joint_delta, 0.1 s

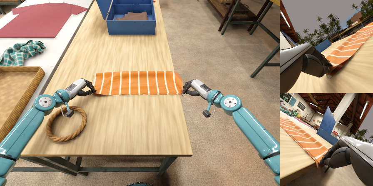R joints 21 32 -21 81 88 -25 -46, 576 -225 19, 40 40 -82, 78 33 54, 0, tips 11 50 122, 20 39 121, 3 51 127. L joints 19 31 -16 83 86 -28 -47, 574 235 26, 41 -40 -82, -77 33 -54, 0, tips 13 -43 123, 21 -48 125, 4 -46 125. Torso joints 314. Base. Head 0 52. Camera 141 0 563, 61 0 -79, 0 -100 0

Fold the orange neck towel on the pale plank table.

R500500500500500500500501t506505495i501505500m501500496 L500500500500501500499500t504488493i499503496m500496497
